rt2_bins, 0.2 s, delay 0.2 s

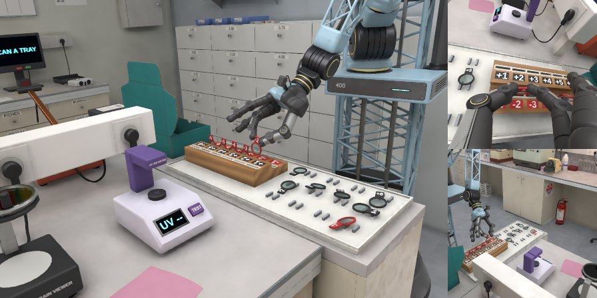R 657 -78 111, 71 -28 -65, -15 -96 25, 13, tips 0 -19 175, 30 96 176, 0 17 177, -30 95 176. Camera 1427 468 430, -70 -62 -35, -65 76 -5

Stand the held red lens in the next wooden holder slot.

0 129 128 122 128 126 128 255 128 128 128 128 128 128 128 128 128 128 128 128
